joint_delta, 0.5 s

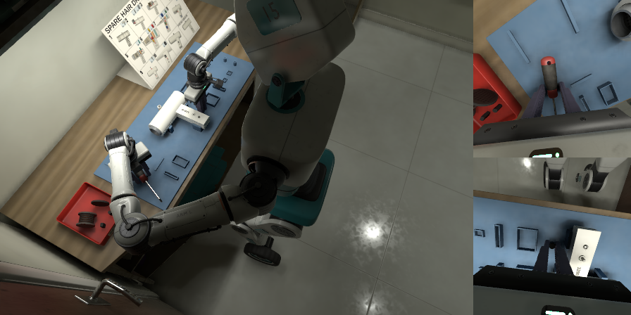R joints 80 38 -91 111 -100 85 -101, 410 -132 27, 1 1 -100, 10 100 1, 15. L joints 86 43 -97 94 -93 81 24, 491 222 28, 0 0 -100, -46 -89 0, 38. Torso joints 330. Base. Camera 3 500 1091, 16 -41 -90, -93 -37 0

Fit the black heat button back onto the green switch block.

R581449563486598584532485 L598533560558581620521500 B500500500
